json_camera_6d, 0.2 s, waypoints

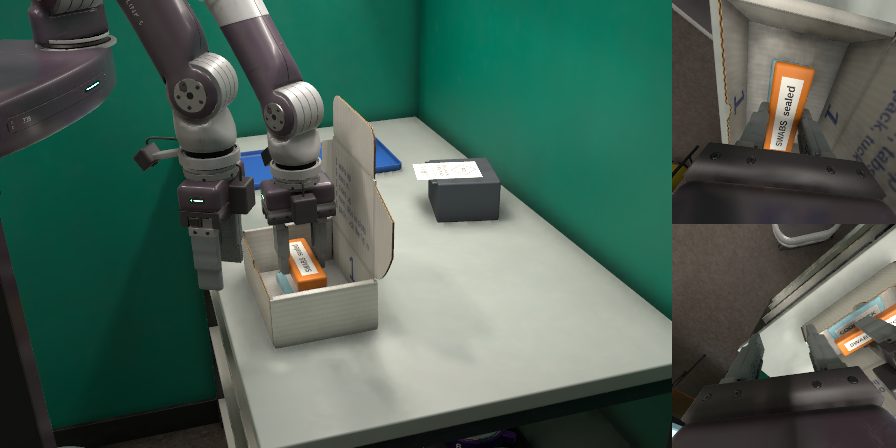R -141 51 939, 3 90 43, 22 -43 88, 60. L -49 52 1101, 3 90 44, 96 -15 24, 41. Base. Camera 585, -4 -90 -43
{"right": {"position": [-0.141, 0.051, 0.939], "rotation": [-0.975, -0.071, 0.210, 0.220, -0.425, 0.878], "gripper": 0.060}, "left": {"position": [-0.049, 0.052, 1.101], "rotation": [-0.276, -0.411, 0.869, 0.960, -0.149, 0.235], "gripper": 0.041}, "base": [0.000, 0.000, 0.000]}

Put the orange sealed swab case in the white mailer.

{"right": {"position": [-0.141, 0.051, 0.939], "rotation": [-0.975, -0.071, 0.210, 0.220, -0.425, 0.878], "gripper": 0.060}, "left": {"position": [-0.049, 0.071, 1.109], "rotation": [-0.276, -0.407, 0.871, 0.960, -0.152, 0.233], "gripper": 0.036}, "base": [0.000, 0.000, 0.000]}
